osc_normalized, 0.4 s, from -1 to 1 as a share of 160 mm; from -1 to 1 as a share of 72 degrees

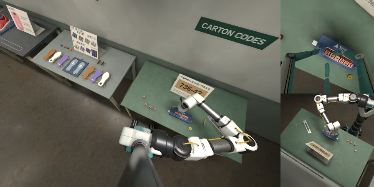R 340 -302 99, -1 -4 -100, -21 -98 4, 48, tips 0 -37 201, 24 14 199, -24 14 199. Base. Camera 38 3 1121, 37 10 -93, 24 -97 -1

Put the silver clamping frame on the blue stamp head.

[0.001, 0.000, 0.084, -0.001, 0.004, 0.000, 0.51, 0.000, 0.052, -0.014, 0.000, 0.000, 0.000, 0.000, 0.000, 0.000, 0.000, 0.000, 0.000]
